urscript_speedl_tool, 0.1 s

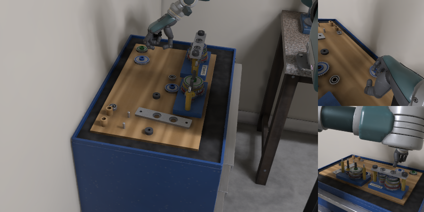R 24 755 1282, 2 98 -19, -99 0 -11, 16, tips 17 25 106, 17 69 107, 6 44 74, -10 40 66, -21 39 59. Base. Camera 831, 2 62 78, 100 -3 0

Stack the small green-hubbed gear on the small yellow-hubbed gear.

speedl(in_tool([-0.208, 0.106, 0.026, -0.10, 0.03, 0.38]), a=5)
rq_move(212)
set_thumb([0.000, 0.000, 0.000])
set_index([0.000, 0.000, 0.000])
set_middle([0.000, 0.000, 0.000])
set_ring([0.000, 0.000, 0.000])
set_little([0.000, 0.000, 0.000])
set_base([0.000, 0.000, 0.00])
